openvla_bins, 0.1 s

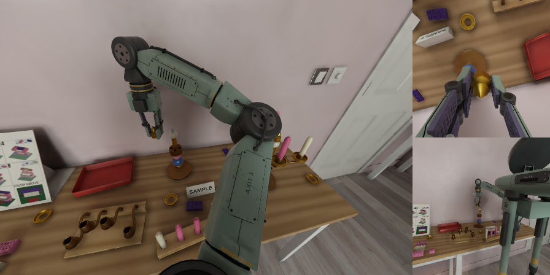R -189 -21 500, 0 80 60, -100 -4 6, 26. Base. Camera 562, 0 -80 -59

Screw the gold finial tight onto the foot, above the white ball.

139 123 132 129 118 120 35 128 128 128
